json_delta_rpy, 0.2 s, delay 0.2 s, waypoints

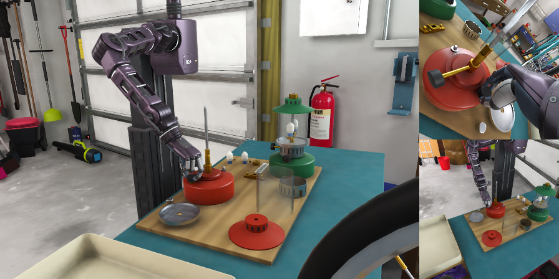R 389 -495 914, -1 0 -100, 100 -2 -1, 20, tips 13 23 104, 20 55 106, 5 55 105, -8 34 52, -17 33 47. Base. Camera 861 -1261 1281, -45 85 -28, 89 46 -4

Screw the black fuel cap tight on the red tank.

{"arm": {"position": {"x": 0.0, "y": 1.2, "z": 0.5}, "rotation": {"roll": 0.0, "pitch": -0.1, "yaw": -15.4}, "grip": 0.06, "thumb": {"thumb_x": 1.8, "thumb_y": 17.0, "thumb_z": -5.0}, "index": {"index_x": -1.9, "index_y": -11.1, "index_z": -3.7}, "middle": {"middle_x": -0.2, "middle_y": -8.0, "middle_z": -3.2}, "ring": {"ring_x": 0.1, "ring_y": -0.1, "ring_z": -2.9}, "little": {"little_x": -0.1, "little_y": 0.0, "little_z": -2.2}}, "base": {"forward": 0.0, "left": 0.2, "turn_left": 0.0}}
